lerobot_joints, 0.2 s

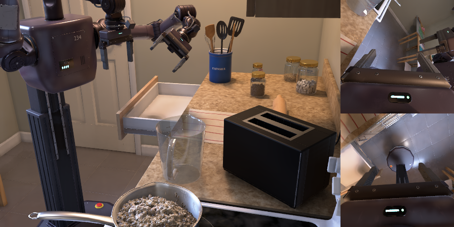R joints 153 7 -113 103 -60 58 -172, 375 28 1202, 0 0 -100, 0 -100 0, 110. L joints 50 76 -27 109 -66 50 -72, 449 198 1189, 6 -91 -40, -58 -36 73, 110. Torso joints 744. Base. Camera 1367 -855 1559, -60 70 -40, 77 64 -4
{"right_j1.pos": 153.4, "right_j2.pos": 7.4, "right_j3.pos": -113.3, "right_j4.pos": 102.5, "right_j5.pos": -60.2, "right_j6.pos": 58.1, "right_j7.pos": -172.3, "right_grip.pos": 100, "left_j1.pos": 49.6, "left_j2.pos": 76.1, "left_j3.pos": -27.3, "left_j4.pos": 108.8, "left_j5.pos": -65.9, "left_j6.pos": 50.0, "left_j7.pos": -72.1, "left_grip.pos": 100, "t1.pos": 744.4, "forward.pos": 0.0, "left.pos": 0.0, "turn_left.pos": 0.0}

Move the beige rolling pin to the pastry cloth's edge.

{"right_j1.pos": 153.2, "right_j2.pos": 7.0, "right_j3.pos": -113.5, "right_j4.pos": 102.1, "right_j5.pos": -60.2, "right_j6.pos": 58.2, "right_j7.pos": -172.4, "right_grip.pos": 100, "left_j1.pos": 50.0, "left_j2.pos": 75.8, "left_j3.pos": -27.7, "left_j4.pos": 108.2, "left_j5.pos": -66.3, "left_j6.pos": 50.0, "left_j7.pos": -72.6, "left_grip.pos": 100, "t1.pos": 744.4, "forward.pos": 4.4, "left.pos": 1.1, "turn_left.pos": 0.7}
